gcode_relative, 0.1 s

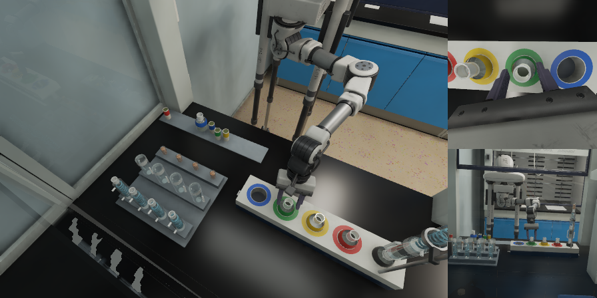R 830 280 127, 33 9 -94, 24 -97 -1, 52. Base. Camera 1169 265 862, -47 -32 -82, -51 86 -4

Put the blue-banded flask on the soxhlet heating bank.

G91 G1 X0.0 Y0.0 Z2.9
